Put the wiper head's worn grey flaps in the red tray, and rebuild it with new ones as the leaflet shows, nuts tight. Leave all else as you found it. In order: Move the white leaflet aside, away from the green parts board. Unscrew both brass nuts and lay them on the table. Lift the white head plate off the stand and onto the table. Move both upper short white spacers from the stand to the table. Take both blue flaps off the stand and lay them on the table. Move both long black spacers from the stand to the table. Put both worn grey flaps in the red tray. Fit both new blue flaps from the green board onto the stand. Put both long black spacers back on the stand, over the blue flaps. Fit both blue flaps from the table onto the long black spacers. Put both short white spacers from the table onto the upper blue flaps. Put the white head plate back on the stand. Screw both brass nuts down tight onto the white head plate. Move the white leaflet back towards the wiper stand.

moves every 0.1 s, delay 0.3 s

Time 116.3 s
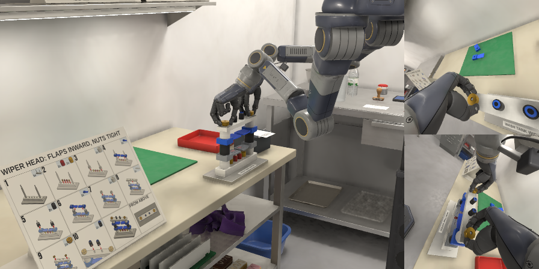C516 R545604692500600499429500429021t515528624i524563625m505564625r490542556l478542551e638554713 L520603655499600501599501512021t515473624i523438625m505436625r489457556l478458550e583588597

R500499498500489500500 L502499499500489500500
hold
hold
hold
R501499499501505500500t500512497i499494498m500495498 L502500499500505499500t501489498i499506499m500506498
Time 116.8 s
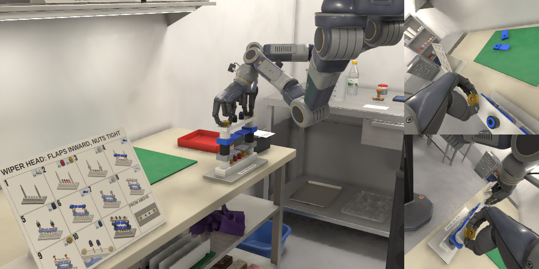C516 R545604692500600499466500406021t515528624i524563625m505563625r490542556l478542551e627552712 L520603654499600500584501554021t514473624i523438625m505435625r489457556l478458550e582581606

R501499499501513500500t500501500i500499500m500499500e511502502 L502500499500513499500t500499500i500500501m500501500
R501499499500528500500t500498500i500502500m500501500 L502500499500528499500t500501500i500499500m500498500
R501500499500541500500t501497500i500503500m500503500e534506504 L502500499500541499500t499503499i500498499m500497499e505521472
R501500499501545500500t501497500i500504500m500504500 L502500498500546500500t499504500i500497499m500496500
R501499499501544500500t501497500i500504500m500504500 L501499499501545500500t499504500i500498499
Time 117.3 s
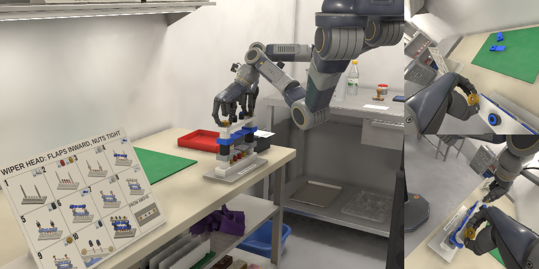C516 R545604692500600500453500412023t515526624i525564626m505564625r490542556l478542551e629552712 L520603654499600500591500541023t515473624i524436626m505434626r489457556l478458550e583583605

R500499498500543501500t500498500e520505498 L500499499501543500500t500502500i500499499m500498500
R499500498500541501500 L499500499501542501500i500499500
R500500498500541500500i499501500m500501500r500500503l500498504 L499500498500541501500t500499500i500497500r500502504l500502504
R500499498500542500500i499501500r500499504l500499503 L500500498500541500500m501500500l500501503
R500499498500543500500r500499503 L500500498500542500500r500502507l501502506
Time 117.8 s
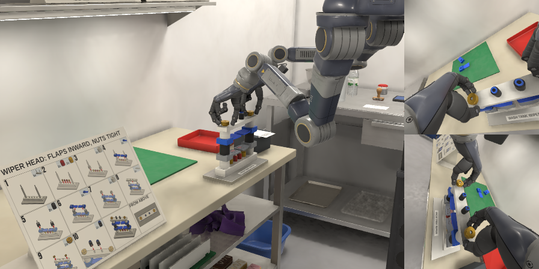C516 R545604692500600500403500475032t515523624i525569626m505569625r490542556l478542551e646554713 L521603655500600500592500460031t514478624i524432625m505430625r489457556l478458550e583592590

R500499499500545500500t500501500m501500500r500500502l501500502 L500499498501544500500r500500504l501501503
R500500499501547499500r500500502e466518487 L500499498501547500500r500500504
R500500499501549499500l501498503 L499499498500548500500l500500502
R500500499501549499500r500500502l501498503e454510483 L499499499500548500500r500500502
R501500499500549499500r500500502 L500499499500549500500r500500502
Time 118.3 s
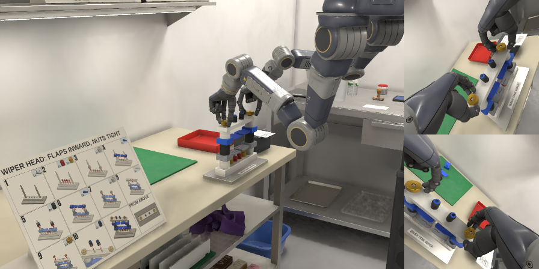C516 R545603692500600499415500553033t515523624i524570626m506570626r490542560l478540554e642563709 L521603655499600500534500406032t515477624i524430625m506430625r490459562l478461556e577593585

R501500499500547499500r500500502l500500502e455504479 L501499499500547500500l501500502e469478519
R502500498501540499500r500500502 L501499498500540500500r500501501
R502500498501534499500r500500502l500500501e467483495 L501499499500533500500
R502500498500530499500l500500501e468459510 L501499499500528500500
R502499500500519499500r500499501e479465510 L501499499500518500500
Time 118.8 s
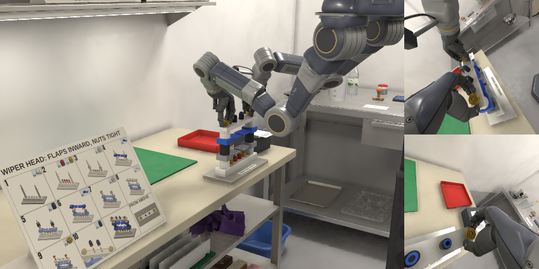C516 R545603692499600500489500599032t515523624i524570626m506570626r490541563l479539558e619569699 L520603655500600500447500415032t515477624i524430625m506430625r490459565l479461559e561585594

Rr500499501
L501499499500501500500
L502499498
R501499499
hold
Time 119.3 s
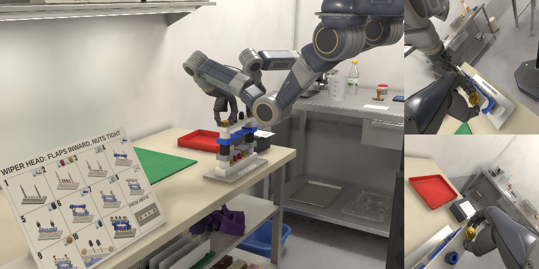C516 R545604692500600500524500597032t515523624i524570626m506570625r490541565l478539559e608557700 L520603655500600500421500438032t515477624i524430625m506430625r490460566l479461559e553578598

hold
L500500500
L501500500
hold
hold
